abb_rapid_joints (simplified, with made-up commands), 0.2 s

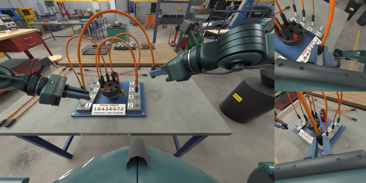R joints 120 57 -99 136 -103 46 44, 411 -66 286, 56 59 -58, 74 -67 2, 15. L joints 91 90 -88 129 -54 48 -43, 376 210 202, 29 -76 -59, -93 -36 0, 15. Torso joints 333. Base. Head 0 43. Camera 112 0 466, 73 0 -68, 0 -100 0
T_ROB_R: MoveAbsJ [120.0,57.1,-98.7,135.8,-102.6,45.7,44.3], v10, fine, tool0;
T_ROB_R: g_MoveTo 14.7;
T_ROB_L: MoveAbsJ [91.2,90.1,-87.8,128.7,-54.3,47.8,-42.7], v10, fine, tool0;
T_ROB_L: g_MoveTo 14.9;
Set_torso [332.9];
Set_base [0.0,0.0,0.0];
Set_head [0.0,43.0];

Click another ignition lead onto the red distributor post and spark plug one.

T_ROB_R: MoveAbsJ [118.8,47.3,-99.2,136.0,-115.2,48.2,61.5], v300, fine, tool0;
T_ROB_R: g_MoveTo 0.0;
T_ROB_L: MoveAbsJ [91.2,94.6,-87.7,119.7,-45.0,57.0,-56.8], v400, fine, tool0;
T_ROB_L: g_MoveTo 0.1;
Set_base [0.2,0.0,0.0];
Set_head [-0.1,42.9];
